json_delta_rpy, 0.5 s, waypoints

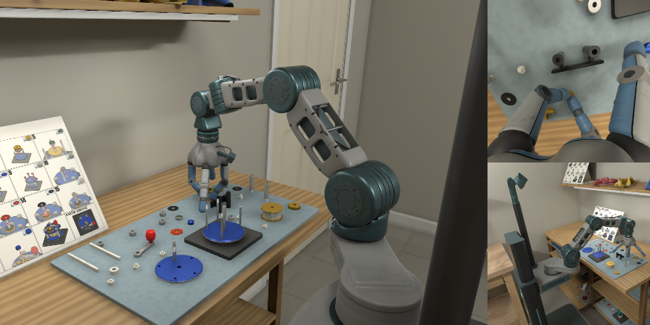R 622 -213 27, 0 0 -100, 83 56 0, 2, tips 0 -11 158, 118 0 143, 0 10 158, -118 0 143. Base. Camera -105 641 507, 55 -77 -32, -81 -58 2

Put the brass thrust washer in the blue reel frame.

{"arm": {"position": {"x": -0.1, "y": 1.1, "z": 11.2}, "rotation": {"roll": 0.1, "pitch": 0.0, "yaw": 0.1}, "grip": 0.00, "thumb": {"thumb_x": 0.0, "thumb_y": 11.8, "thumb_z": -6.1}, "index": {"index_x": -12.8, "index_y": 0.0, "index_z": 9.1}, "middle": {"middle_x": 0.0, "middle_y": -15.9, "middle_z": -9.7}, "ring": {"ring_x": 12.8, "ring_y": 0.0, "ring_z": 9.1}}, "base": {"forward": 0.2, "left": 0.0, "turn_left": 0.0}}
